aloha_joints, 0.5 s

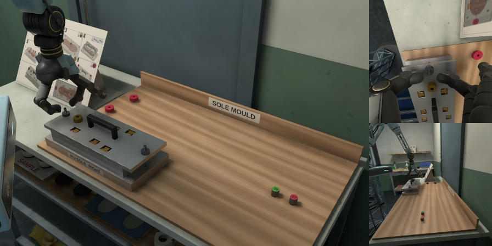R joints -77 31 -15 129 18 21 22, 287 446 116, 4 1 -100, 90 43 3, 28, tips 0 -28 158, 30 114 165, 0 24 160, -30 116 164. Torso joints 600. Base. Camera 314 -640 729, 26 79 -55, 95 -32 0
[-1.347, 0.548, -0.266, 2.245, 0.311, 0.360, 0.386, 0.19, 0.000, -0.028, 0.158, 0.030, 0.114, 0.165, 0.000, 0.024, 0.160, -0.030, 0.116, 0.164, 0.600, 0.000, 0.000, 0.000]

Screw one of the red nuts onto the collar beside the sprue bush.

[-1.361, 0.527, -0.282, 2.245, 0.300, 0.383, 0.397, 0.18, 0.000, -0.027, 0.159, 0.030, 0.125, 0.158, 0.000, 0.025, 0.162, -0.030, 0.124, 0.157, 0.600, 0.000, 0.000, 0.000]
